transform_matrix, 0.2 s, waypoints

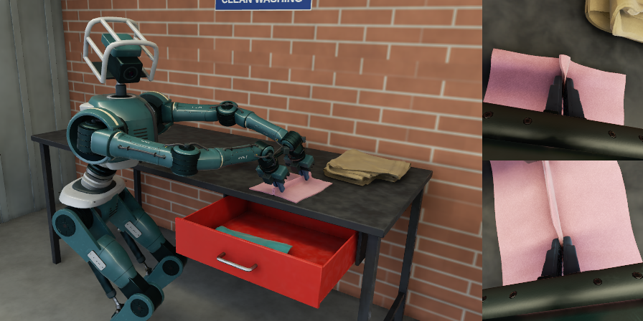R 608 106 819, 26 52 -81, 90 -44 0, 5. L 686 271 819, 25 51 -82, 90 -44 0, 5. Base. Camera 797 -1397 1377, -21 93 -29, 97 23 3
right matrix: 0.360 0.896 0.259 0.608 0.729 -0.443 0.522 0.106 0.582 0.000 -0.813 0.819; gripper: 0.005
left matrix: 0.364 0.897 0.253 0.686 0.737 -0.443 0.511 0.271 0.570 0.000 -0.821 0.819; gripper: 0.005
base: 0.000 0.000 0.000

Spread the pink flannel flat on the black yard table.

right matrix: 0.364 0.896 0.255 0.608 0.731 -0.444 0.518 0.106 0.577 -0.002 -0.816 0.828; gripper: 0.000
left matrix: 0.364 0.897 0.250 0.686 0.739 -0.442 0.509 0.272 0.567 -0.001 -0.823 0.830; gripper: 0.000
